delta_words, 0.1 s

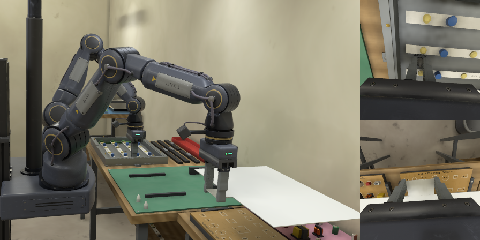R 100 317 955, 0 100 0, -35 0 94, 59. L -175 446 1770, 0 100 0, -34 0 94, 11. Base. Camera 465, 1 15 99, 100 -6 0

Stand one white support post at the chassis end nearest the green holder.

R up 1 tipright 1 close 10 L down 1 tipaway 0 open 15 B500500500
